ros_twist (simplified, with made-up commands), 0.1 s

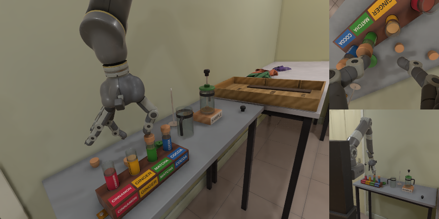R 593 2 154, 6 -14 -99, 77 63 -4, 49, tips 0 -37 174, 30 123 159, 0 35 178, -30 125 157. Base. Camera 250 297 382, 56 -75 -36, -82 -56 -10

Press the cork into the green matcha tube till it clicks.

twist: {linear: {x: -0.007, y: -0.002, z: 0.053}, angular: {x: 0.00, y: 0.00, z: 0.00}}
gripper: {position: 0.051}
thumb: {thumb_x: 0.000, thumb_y: 0.000, thumb_z: 0.000}
index: {index_x: 0.000, index_y: 0.000, index_z: 0.000}
middle: {middle_x: 0.000, middle_y: 0.000, middle_z: 0.000}
ring: {ring_x: 0.000, ring_y: 0.000, ring_z: 0.000}
cmd_vel: {linear: {x: 0.000, y: 0.000}, angular: {z: 0.00}}
